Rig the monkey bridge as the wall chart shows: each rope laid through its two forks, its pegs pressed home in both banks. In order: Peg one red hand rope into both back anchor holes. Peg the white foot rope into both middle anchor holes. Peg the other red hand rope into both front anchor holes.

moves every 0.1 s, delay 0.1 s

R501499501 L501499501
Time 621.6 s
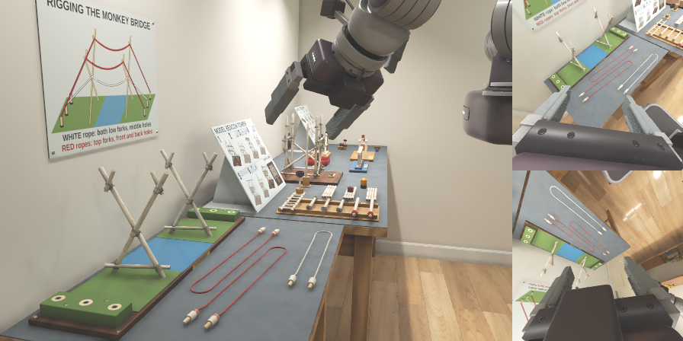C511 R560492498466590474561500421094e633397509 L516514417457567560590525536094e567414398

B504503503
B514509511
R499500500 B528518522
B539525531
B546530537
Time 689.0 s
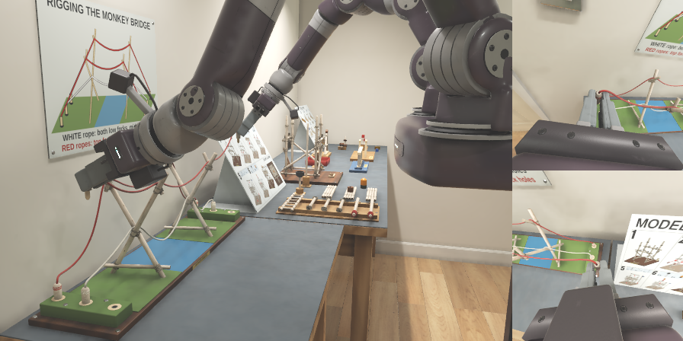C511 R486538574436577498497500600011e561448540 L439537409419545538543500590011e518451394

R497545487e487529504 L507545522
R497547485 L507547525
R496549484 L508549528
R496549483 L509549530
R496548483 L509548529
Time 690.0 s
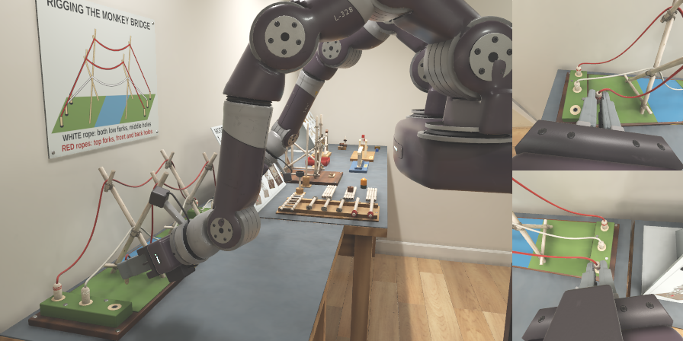C511 R481579562436577498497500600011e552478538 L444577431419545538542500591011e509485409

L501501501
hold
hold
hold
Le504501500
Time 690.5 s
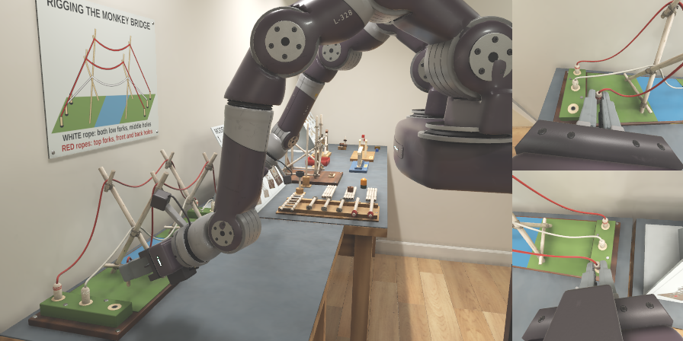C511 R481579562436577498497500600011e552479538 L444578432419545538542500591011e509486409

L500499497
R501500499 L498500488
R501501499 L495502479
R501502499 L494504476500501500500
R501502499 L494504479
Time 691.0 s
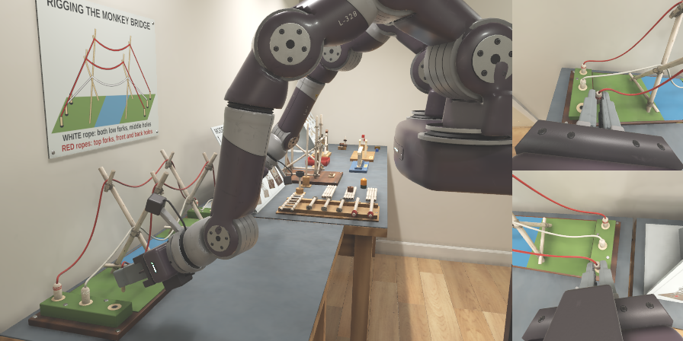C511 R481580561436577498497500600011e552480538 L442579425419545539543500590011e509488404

R501502500 L497504486
R501504500 L499504493
R501505500 L501505498
R501506500 L501505500
R501506500 L501506500500500501500
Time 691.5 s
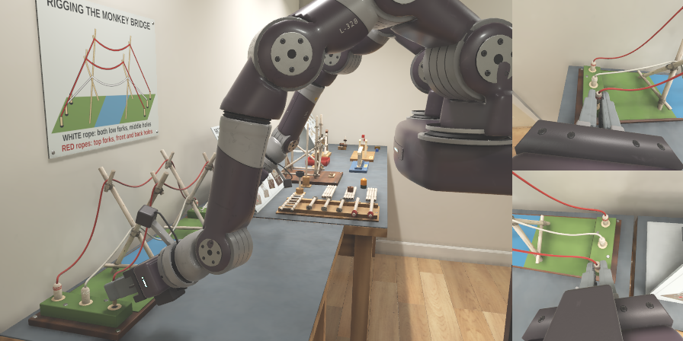C511 R481583561436577498497500600011e552482538 L441582421419545539543500590011e509491401

R501506500 L501506500
R501504499 L502505500
R501503499500500500500
hold
hold
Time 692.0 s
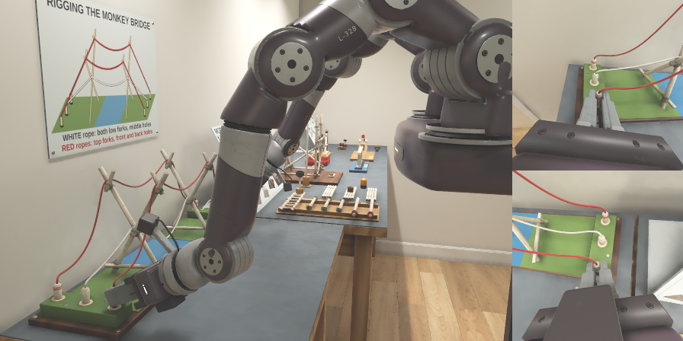C511 R481584561436577498497500600011e552484538 L441584421419544539543500590011e509493401

R501503499 L501503500
R501507499 L501507500
R501510499 L501510500
R501512499 L501512500e504511502
R500512499 L501511501
